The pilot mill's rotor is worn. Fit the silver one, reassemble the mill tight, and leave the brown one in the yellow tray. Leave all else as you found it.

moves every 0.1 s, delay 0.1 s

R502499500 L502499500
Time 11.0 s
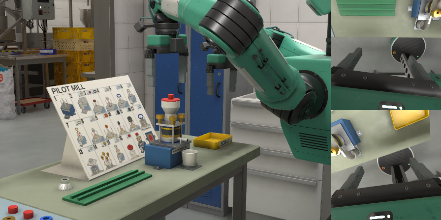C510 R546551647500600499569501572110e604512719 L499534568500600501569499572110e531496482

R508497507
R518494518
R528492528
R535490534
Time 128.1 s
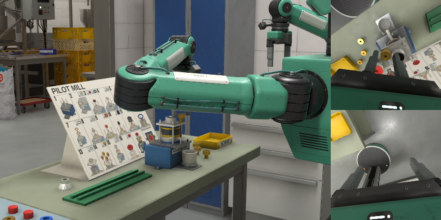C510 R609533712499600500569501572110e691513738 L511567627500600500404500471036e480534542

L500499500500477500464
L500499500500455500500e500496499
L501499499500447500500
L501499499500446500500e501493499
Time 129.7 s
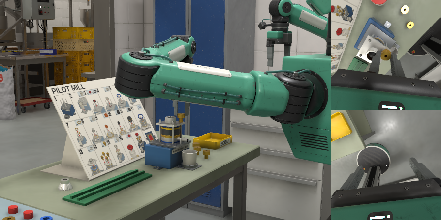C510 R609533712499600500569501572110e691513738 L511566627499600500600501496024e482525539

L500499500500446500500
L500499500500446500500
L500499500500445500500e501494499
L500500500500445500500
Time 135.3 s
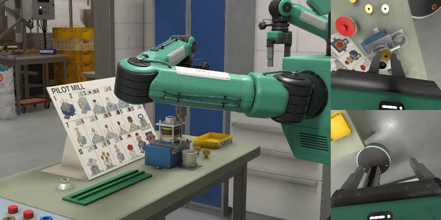C510 R609533712499600500569501572110e691513738 L511566627499600500545501411024e481529540

L501499500500442499500e501495500
L501499500500442500500
L501499500500442500500e501493500
L501499500500442499500
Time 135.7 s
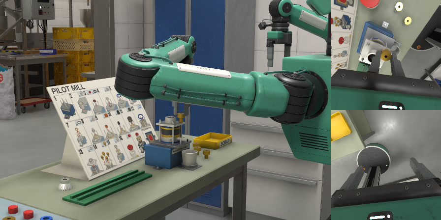C510 R609533712499600500569501572110e691513738 L511566627499600500597501478024e481526540

L501499500500442499500e501494499
L501499500500442499500
L501499500500441500500e501494500
L501499500500441500500
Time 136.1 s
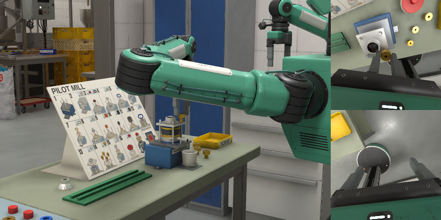C510 R609533712499600500569501572110e691513738 L511566627500600500580500561024e482523539

L501499500500442500500e502491499
L501499500500442500500
L501499500500442500500
L501499500500442500500e502492501
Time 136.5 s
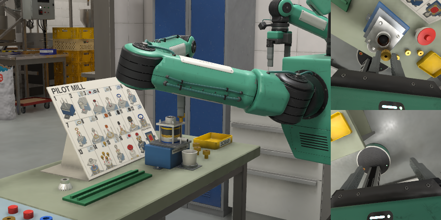C510 R609533712499600500569501572110e691513738 L511566627500600500504500600024e483520538

L501499500500442500500
L501499499500446500500
L501499499500466500500
L501499499500488500500
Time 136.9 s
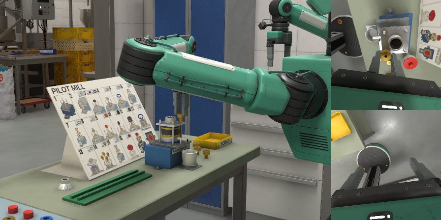C510 R609533712499600500569501572110e691513738 L511566627500600500427500568024e484517538

L501499499500498500500
hold
L501499500500504500512
L501499500500524500500
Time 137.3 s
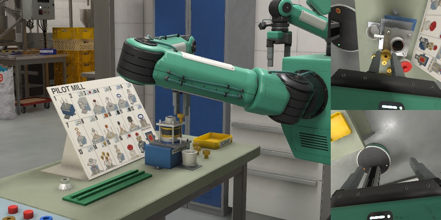C510 R609533712499600500569501572110e691513738 L511566627500600500420500560024e484517538

L501499499500546500500e499503502
L500500499500556500500
L500500499500558500500
L501499499500558500500
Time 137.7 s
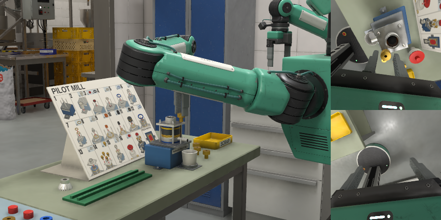C510 R609533712499600500569501572110e691513738 L511566627500600500465500594036e483519538

L501499499500558500500e498506502
L501499499500559500500
L500499499500559500500
L500500499500558500500e498507502
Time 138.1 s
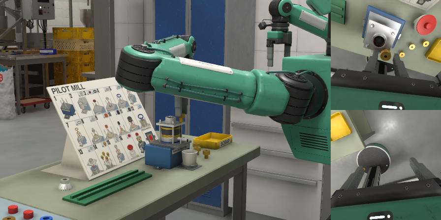C510 R609533712499600500569501572110e691513738 L511566627500600500551500586036e482522539

L501500499500558500500
L501499499500558500500e499504503
L501499500500558500500
L501499500501558500500
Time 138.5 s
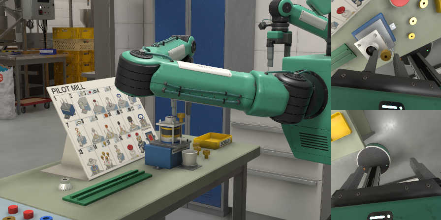C510 R609533712499600500569501572110e691513738 L511566627500600500599500516036e482525539

L501500499501558500500e499506502
L500499498500558500500
L500499499500558501500
L501499500500558500500e498506502
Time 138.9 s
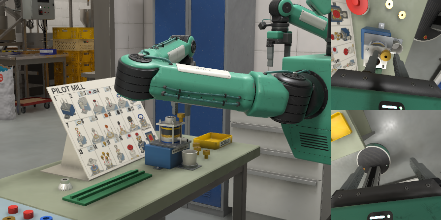C510 R609533712499600500569501572110e691513738 L511566627500600500575500434036e481528540

L501500499500558500500
L501499499501558500500
L501499499501558500500e499506502
L500499499500558500500
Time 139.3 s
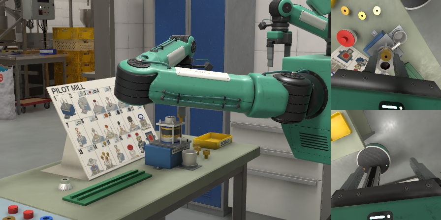C510 R609533712499600500569501572110e691513738 L511566627500600500497500400036e481531541

L500499499500559501500
L501500499500559501500e499504502
L501500499500558500500
L501499500501558500500
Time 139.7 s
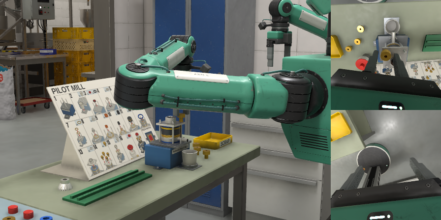C510 R609533712499600500569501572110e691513738 L511566627500600500421499439036e480533542

L501499500501554500500
L501499499500534500500
hold
hold
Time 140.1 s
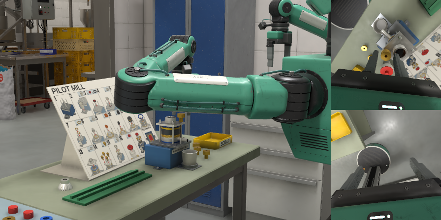C510 R609533712499600500569501572110e691513738 L511566627500600500400500507036e480536542

L501499499500500500500
hold
L500499499500496500464
L500499499500475500500e501494500
L501499499500453500500
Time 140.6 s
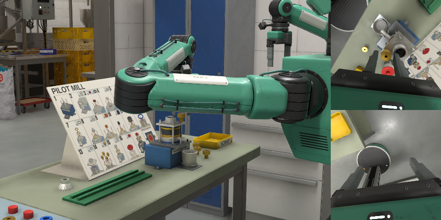C510 R609533712499600500569501572110e691513738 L511566627500600500400500506030e480536542

L501499499500444500500
L501499499500442500500e501493499
L501499499500442500500
L501499499500442500500
